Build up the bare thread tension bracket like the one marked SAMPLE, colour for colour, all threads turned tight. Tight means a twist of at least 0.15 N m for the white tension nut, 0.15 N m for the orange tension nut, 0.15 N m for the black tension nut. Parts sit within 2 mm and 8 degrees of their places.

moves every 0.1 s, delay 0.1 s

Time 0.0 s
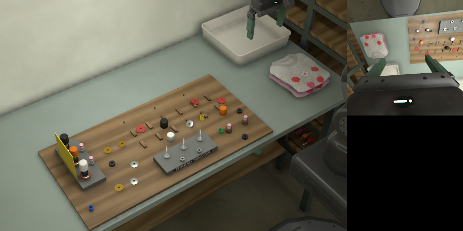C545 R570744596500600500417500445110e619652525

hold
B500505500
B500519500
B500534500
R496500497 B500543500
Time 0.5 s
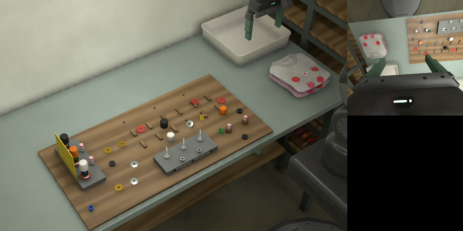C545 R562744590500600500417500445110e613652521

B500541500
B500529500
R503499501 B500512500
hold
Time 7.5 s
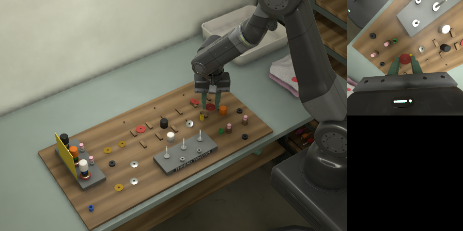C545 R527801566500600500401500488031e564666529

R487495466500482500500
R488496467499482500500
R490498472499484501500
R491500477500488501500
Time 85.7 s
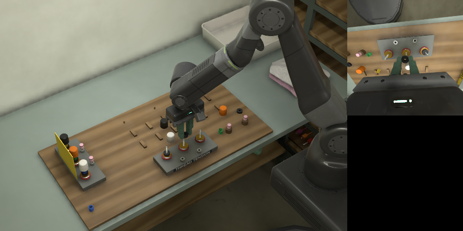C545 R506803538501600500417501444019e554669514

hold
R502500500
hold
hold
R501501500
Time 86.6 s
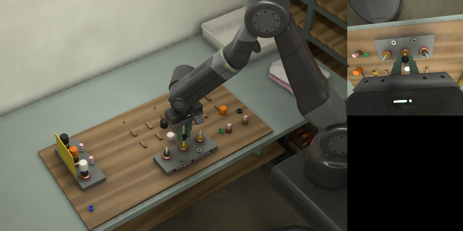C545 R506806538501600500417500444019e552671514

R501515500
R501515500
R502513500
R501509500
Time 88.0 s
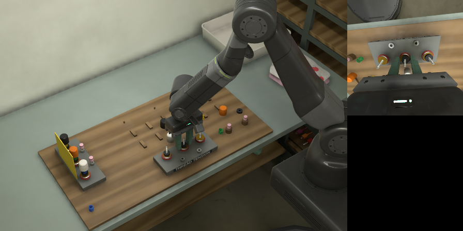C545 R506813538500600500417500444029e548674515

R509467508
R518468516500500500504
R528481525
R535497532
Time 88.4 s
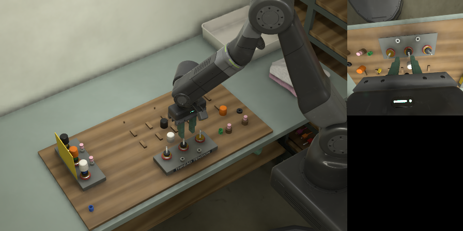C545 R513800545500600500417500444029e560666517

R536506535
R537510535
R537511534
R537510534
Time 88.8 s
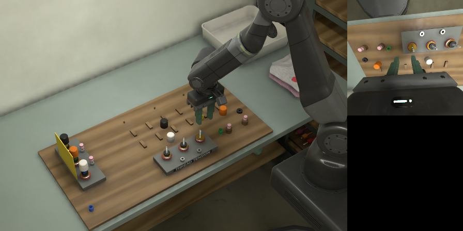C545 R527803558500600500417499444033e564666527

R537510534
R537510534
R537510534
R535511534
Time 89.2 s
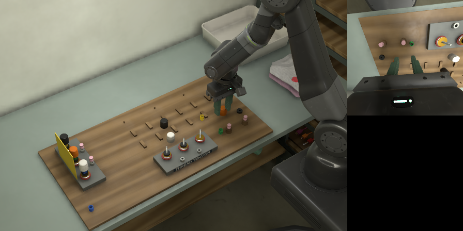C545 R545808576499600500417499444033e567668539

R530512528
R523512522
R515512513
R507512506
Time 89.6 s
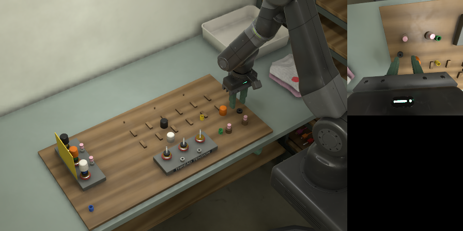C545 R555814586500600500417499444033e569672549

R503508501
R501504499
hold
hold
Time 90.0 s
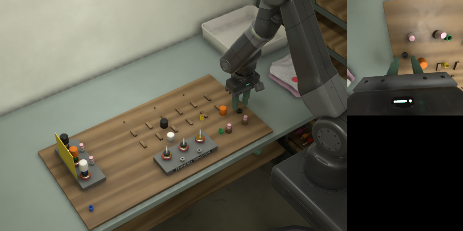C545 R555817586500600500417500444033e567673551

R500499500
hold
R501500499
R501506499
R502511500
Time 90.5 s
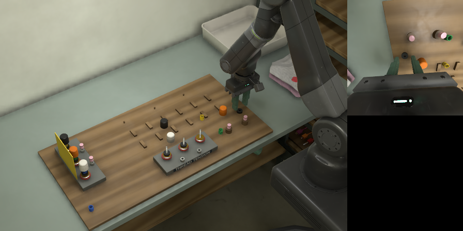C545 R555818586500600500417500444033e567674551

R502512500
R501509499
R501506499
R501504499
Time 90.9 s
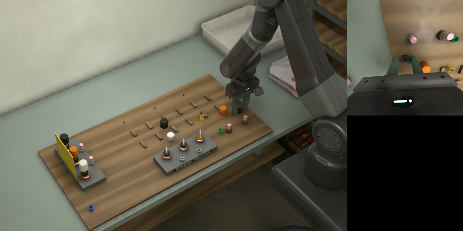C545 R556822586500600500417500444033e564677554

hold
hold
R500499500500500500483
hold
hold
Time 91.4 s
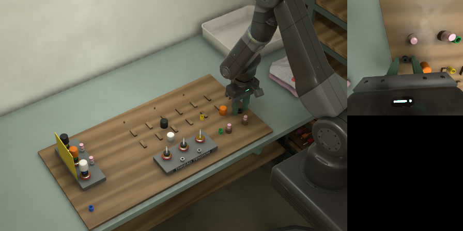C545 R556823586500600500417500444030e564677555

hold
hold
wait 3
R499488497
R495476493
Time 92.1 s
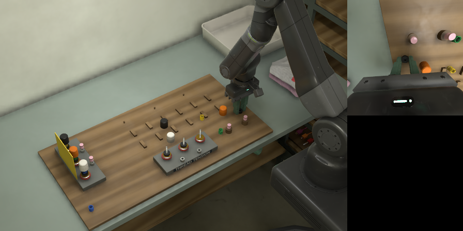C545 R556822586500600500417500444020e565676553

R486470483
R477471474
R470476468
R468482465
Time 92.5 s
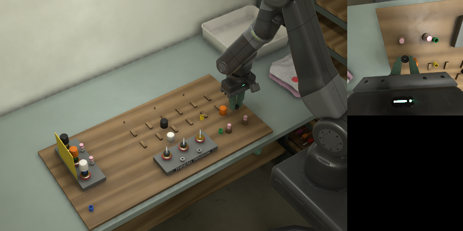C545 R546809576500600500417500444020e567668539

R467487463
R466489462
R466489463
R467489464
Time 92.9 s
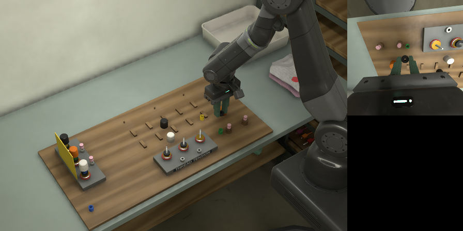C545 R531804560500600500417501444020e565665526

R471491469
R477495475
R485501483
R492505490
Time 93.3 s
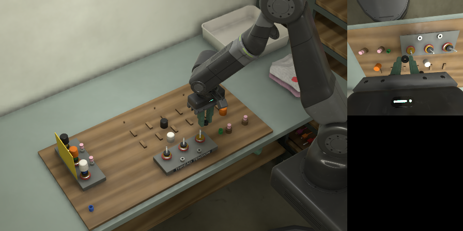C545 R521801549500600500417500444020e562665519

R497505496
R500503499
hold
R501500500
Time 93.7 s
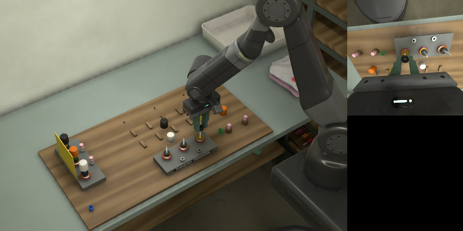C545 R520803547500600500417500444020e560666519

hold
hold
R501501501
R501503501
R500504501
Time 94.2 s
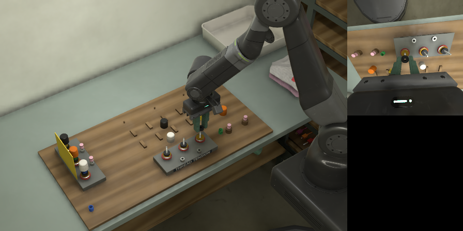C545 R520804547500600500417500444020e559667519

R501506501
R501511500
R501515500
R501515500
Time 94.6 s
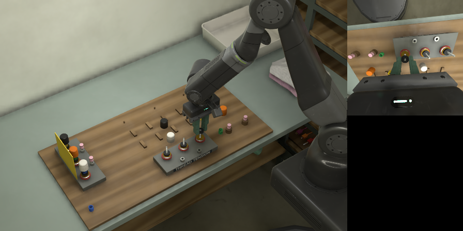C545 R519810548500600500417500444020e555669520

R501513500
R501509500
R501505500500500500510
R502502500500500500509
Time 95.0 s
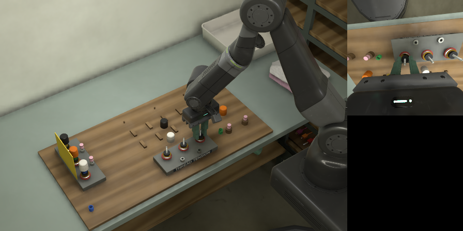C545 R519813548500600500417500444020e552672522

hold
hold
hold
hold
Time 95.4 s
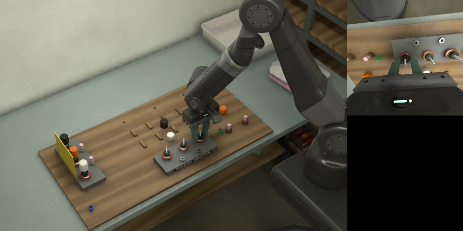C545 R520814548500600500417500444029e552672522

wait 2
R501490500500496500500
R501480500500492500497
R504474501500484500500
R507474504500476500500
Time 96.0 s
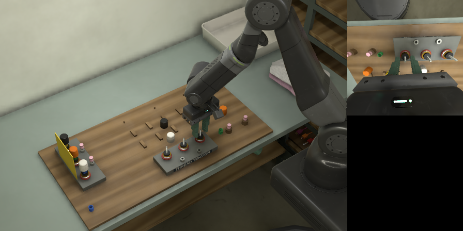C545 R520805548500600500429500430026e558668520

R514480510500473500500
R520490514500472500500
R522500515500472500500
R522508515500472500500
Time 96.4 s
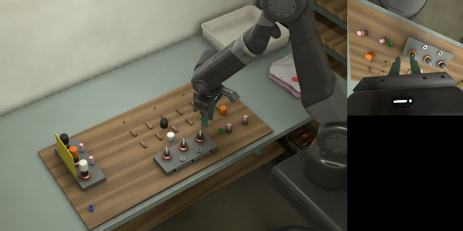C545 R528802554500600500464500407026e565664522

R522514515500472500500
R520516514500473500500
R516516511500476500500
R511516507501481500500
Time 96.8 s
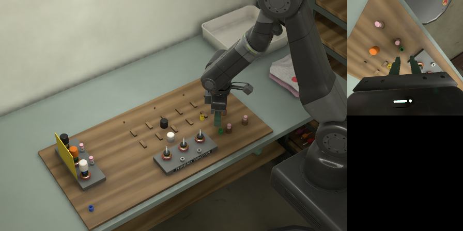C545 R535809559500600499498499400026e563667528

R507515504501490500500
R504513502500497500500
R502508501
R501503500
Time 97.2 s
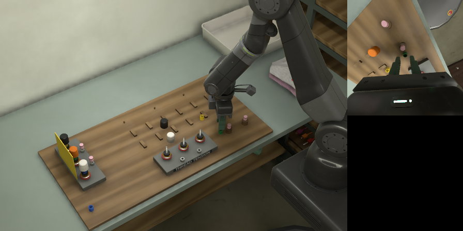C545 R537814561500600500507500400026e558670532

hold
hold
R502507499
R503515499
R502516500
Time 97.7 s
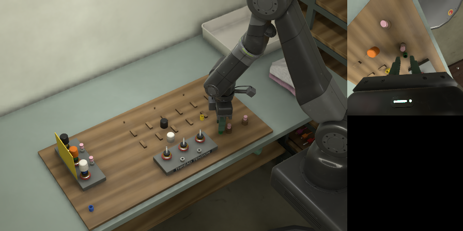C545 R538817560500600500507500400026e556673533

R501512500
R501508500
R501504500
R501501500
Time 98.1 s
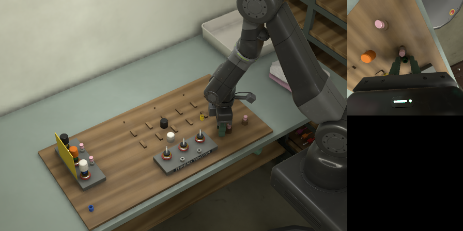C545 R538822560500600500507500400026e552675535

hold
R501500499500500500486
hold
hold
hold
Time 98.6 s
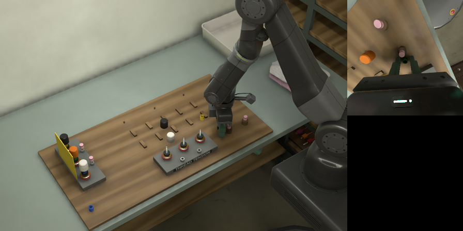C545 R538822560500600500507500400014e552676535

hold
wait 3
R500489500500503500500
R499477499500507500500
R495467496500511500500
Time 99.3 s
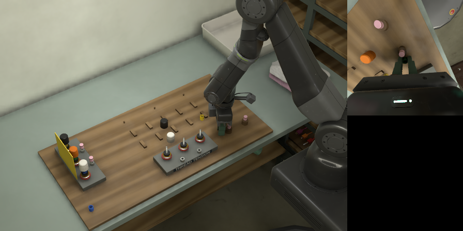C545 R537819560500600500504500400014e556672533

R490462492500514500500
R482464486500516500500
R475472481500516500500
R469482478500516500500
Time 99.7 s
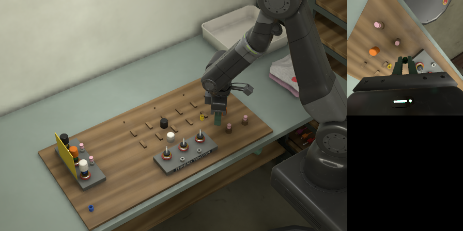C545 R531804556500600500482500402014e565665523

R466490476500516500500
R465495475500516500500
R465497475500516501500
R470500478500514501500
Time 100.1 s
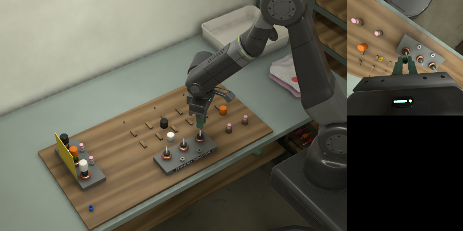C545 R516800545501600500459501409014e560666516

R476502483499510501500
R485505489499506500500
R493507494
R497506498
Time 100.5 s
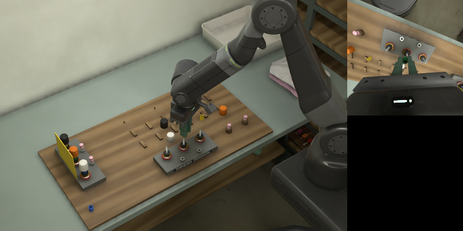C545 R507801538501600500447500415014e555669514

R500503500
hold
hold
hold
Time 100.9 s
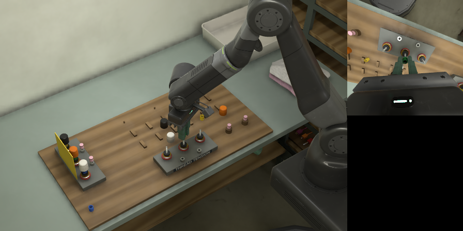C545 R506803538500600500447500415014e554669514

R501501500
R502502499
R502504499
R502506500
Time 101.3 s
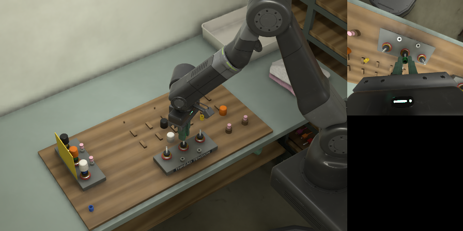C545 R506804538500600500447500415014e554670514

R501512501
R501516500
R501514500
R501509500500500501509
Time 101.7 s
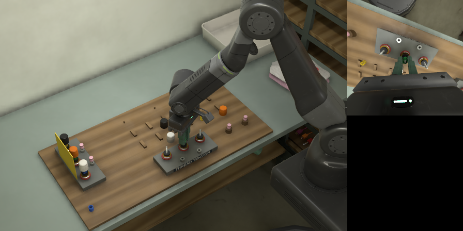C545 R506810538501600500447500415014e549673515

hold
hold
R501500500
hold
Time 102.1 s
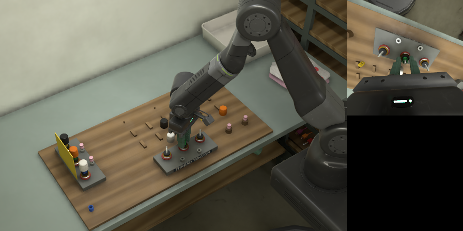C545 R506811538500600500447500415023e549673515

hold
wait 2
R502490500500503500500
R502481501500508500504
R503476505500517500500
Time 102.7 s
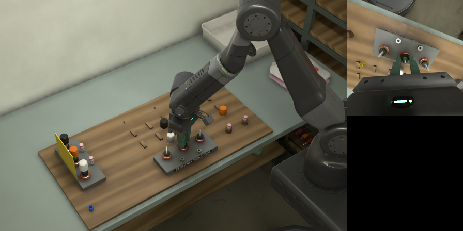C545 R507807538500600500442500418023e552671514

R505477510500525500500
R507482516500528500500
R509489521500528500500
R511497524500528500500
